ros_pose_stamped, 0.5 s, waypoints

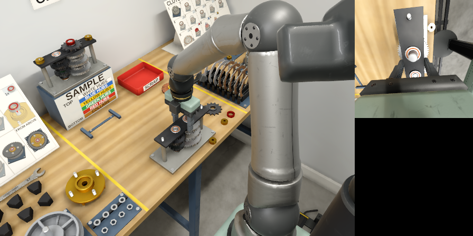R 431 -152 118, 0 0 -100, -100 0 0, 54. Base. Camera -32 361 816, 49 -52 -70, -75 -66 -3
pose: {position: {x: 0.4312, y: -0.1518, z: 0.1184}, orientation: {x: 0.708, y: -0.706, z: 0.000, w: 0.002}}
gripper: {position: 0.0537}
base: {forward: 0.0000, left: 0.0000, turn_left: 0.000}

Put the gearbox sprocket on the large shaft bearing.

pose: {position: {x: 0.4307, y: -0.1532, z: 0.1246}, orientation: {x: 0.708, y: -0.706, z: 0.000, w: 0.002}}
gripper: {position: 0.0676}
